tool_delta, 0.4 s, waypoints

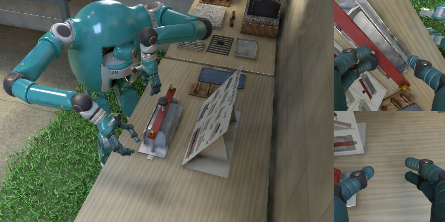R -101 888 796, 75 61 -27, -34 0 -94, 45, tips 0 -31 146, 12 30 146, -12 31 146. L -49 839 1076, 1 100 -2, -54 2 84, 53, tips 0 36 145, 12 -35 147, -12 -35 147. Base. Camera 1066, 2 67 74, 100 -3 0

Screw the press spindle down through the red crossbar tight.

R500500500t500500500i500500500m500500500 L534537486500501500501t500500500i500500500m500499500 B500500500
